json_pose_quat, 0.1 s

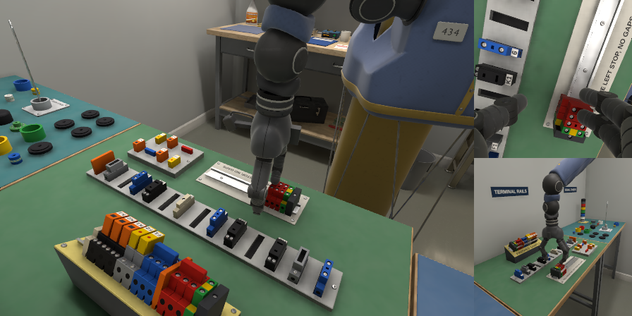R 567 -445 66, -3 1 -100, -99 10 3, 68, tips 0 -46 177, 15 45 178, -15 44 175. Camera 983 -429 418, -81 -15 -56, -21 98 5
{"arm": {"position": [0.567, -0.445, 0.066], "rotation": [0.007, 0.672, -0.740, -0.016], "gripper": 0.068, "thumb": [0.000, -0.046, 0.177], "index": [0.015, 0.045, 0.178], "middle": [-0.015, 0.044, 0.175]}}

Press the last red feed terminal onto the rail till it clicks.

{"arm": {"position": [0.567, -0.446, 0.053], "rotation": [-0.002, 0.671, -0.742, 0.003], "gripper": 0.069, "thumb": [0.000, -0.047, 0.177], "index": [0.015, 0.044, 0.178], "middle": [-0.015, 0.045, 0.181]}}
